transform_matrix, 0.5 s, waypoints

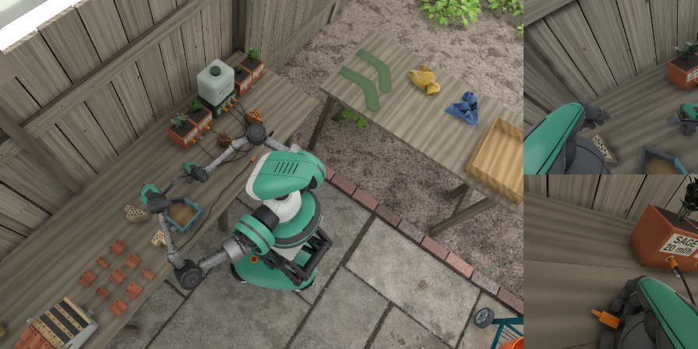R 585 121 -5, 11 21 -97, 86 -51 -2, 17, tips 17 24 106, 17 69 107, 6 44 74, -10 40 66, -22 39 59. L 490 336 307, -1 -23 -97, -100 1 1, 96, tips 15 12 123, 21 -106 124, 4 -106 125, -13 -107 122, -28 -104 102. Base. Camera -85 553 1678, 20 -37 -91, -79 -61 8
right matrix: 0.499 0.860 0.106 0.585 0.835 -0.510 0.208 0.121 0.233 -0.015 -0.972 -0.005; gripper: 0.017; thumb: 0.017 0.024 0.106; index: 0.017 0.069 0.107; middle: 0.006 0.044 0.074; ring: -0.010 0.040 0.066; little: -0.022 0.039 0.059
left matrix: -0.004 -1.000 -0.011 0.490 -0.973 0.006 -0.230 0.336 0.230 0.010 -0.973 0.307; gripper: 0.096; thumb: 0.015 0.012 0.123; index: 0.021 -0.106 0.124; middle: 0.004 -0.106 0.125; ring: -0.013 -0.107 0.122; little: -0.028 -0.104 0.102
base: 0.000 0.000 0.000

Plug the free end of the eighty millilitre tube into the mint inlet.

right matrix: 0.492 0.865 0.103 0.585 0.839 -0.502 0.208 0.121 0.232 -0.016 -0.973 -0.003; gripper: 0.010; thumb: 0.017 0.029 0.107; index: 0.017 0.065 0.108; ring: -0.010 0.041 0.066
